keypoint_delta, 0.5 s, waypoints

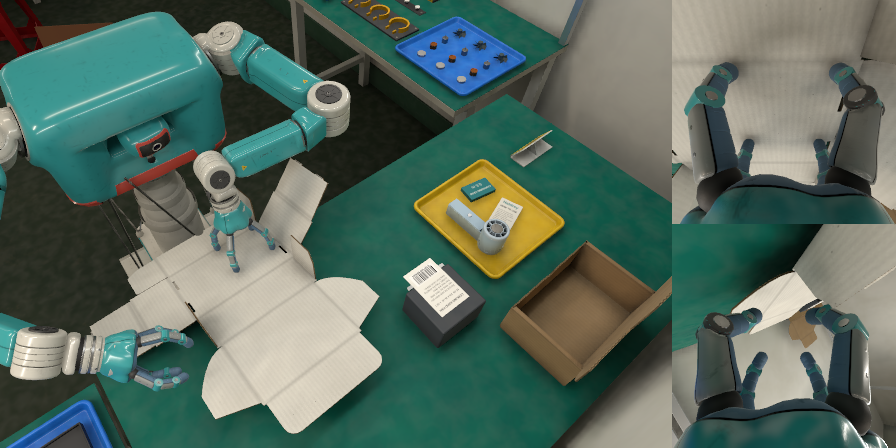R -271 819 304, 87 47 14, 41 -86 32, 64, tips 0 -39 123, 39 0 123, 0 38 123, -38 0 123. L -211 928 609, 15 97 -20, 13 18 98, 119, tips 0 65 123, 66 0 123, 0 -66 123, -66 0 123. Base. Camera 941, 0 81 59, 100 0 0

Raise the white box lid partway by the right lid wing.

R547554490502501492505491490t500500500i502500500m500502500r498500500 L503508499499501505499500496t500502500i499500501m500501500r502500502 B500500500
